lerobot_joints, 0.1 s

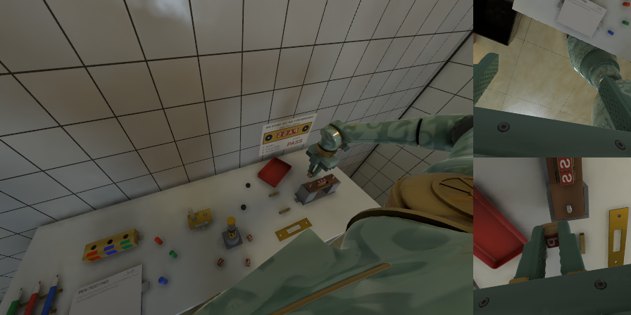R joints 75 92 -104 97 -112 67 -96, 303 -553 954, 1 1 -100, -99 11 -1, 15. L joints 128 -11 72 80 -13 158 28, 341 457 1450, 0 0 -100, 0 -100 0, 110. Torso joints 447. Base. Head -31 45. Camera 103 -42 1487, 60 -37 -71, -52 -85 0
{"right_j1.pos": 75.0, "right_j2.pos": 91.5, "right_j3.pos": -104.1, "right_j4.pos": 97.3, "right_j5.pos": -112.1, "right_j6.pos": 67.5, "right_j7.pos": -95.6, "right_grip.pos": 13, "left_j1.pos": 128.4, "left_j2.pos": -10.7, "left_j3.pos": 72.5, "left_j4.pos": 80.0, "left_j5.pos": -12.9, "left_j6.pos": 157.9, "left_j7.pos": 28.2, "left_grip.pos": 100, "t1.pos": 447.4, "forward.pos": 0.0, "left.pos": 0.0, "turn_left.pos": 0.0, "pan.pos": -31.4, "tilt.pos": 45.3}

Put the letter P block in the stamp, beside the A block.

{"right_j1.pos": 72.4, "right_j2.pos": 92.7, "right_j3.pos": -104.8, "right_j4.pos": 87.8, "right_j5.pos": -104.6, "right_j6.pos": 63.6, "right_j7.pos": -104.4, "right_grip.pos": 0, "left_j1.pos": 128.3, "left_j2.pos": -10.7, "left_j3.pos": 72.4, "left_j4.pos": 79.9, "left_j5.pos": -12.8, "left_j6.pos": 157.9, "left_j7.pos": 28.2, "left_grip.pos": 100, "t1.pos": 447.4, "forward.pos": 0.0, "left.pos": 0.0, "turn_left.pos": 0.0, "pan.pos": -31.3, "tilt.pos": 45.3}
